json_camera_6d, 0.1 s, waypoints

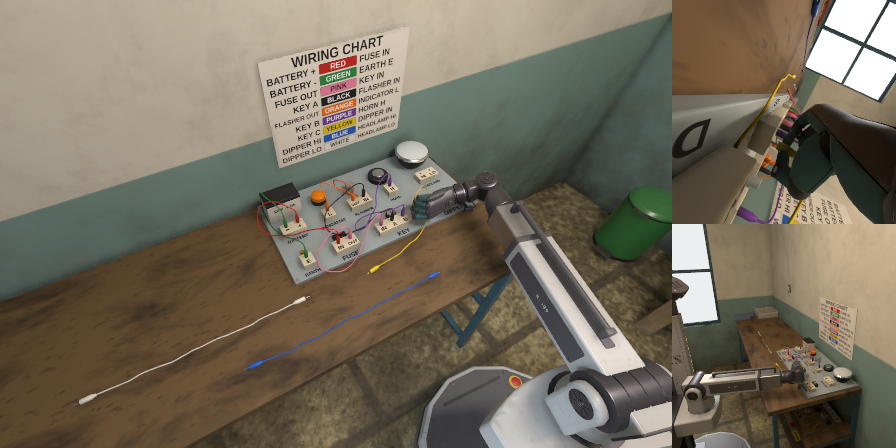R 235 -61 1069, -78 -17 60, -54 66 -52, 0, tips 18 37 103, 20 58 104, 7 33 70, -7 29 64, -17 30 57. Base. Camera 841, -3 -65 -76
{"arm": {"position": [0.235, -0.061, 1.069], "rotation": [0.306, 0.732, 0.609, -0.541, 0.660, -0.521], "gripper": 0.000, "thumb": [0.018, 0.037, 0.103], "index": [0.020, 0.058, 0.104], "middle": [0.007, 0.033, 0.070], "ring": [-0.007, 0.029, 0.064], "little": [-0.017, 0.030, 0.057]}, "base": [0.000, 0.000, 0.000]}

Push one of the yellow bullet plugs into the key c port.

{"arm": {"position": [0.235, -0.061, 1.070], "rotation": [0.306, 0.724, 0.619, -0.540, 0.667, -0.513], "gripper": 0.000, "thumb": [0.020, 0.049, 0.097], "index": [0.021, 0.046, 0.096], "middle": [0.007, 0.033, 0.070], "ring": [-0.008, 0.029, 0.064], "little": [-0.016, 0.031, 0.058]}, "base": [0.000, 0.000, 0.000]}
